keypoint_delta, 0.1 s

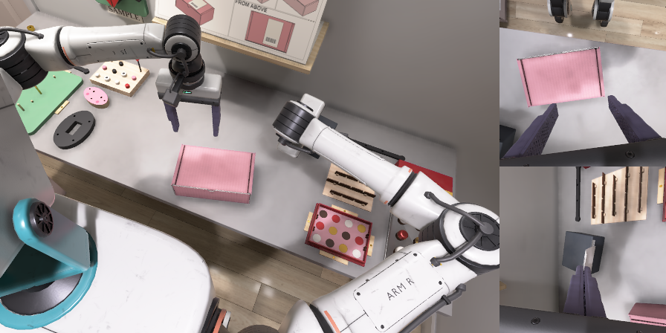R 189 609 462, 32 78 53, -41 62 -67, 0. L -96 605 451, 0 100 0, -100 0 9, 90. Base. Camera 1601, 6 87 49, 100 -7 0

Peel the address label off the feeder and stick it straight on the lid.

R494475492502497501498503495
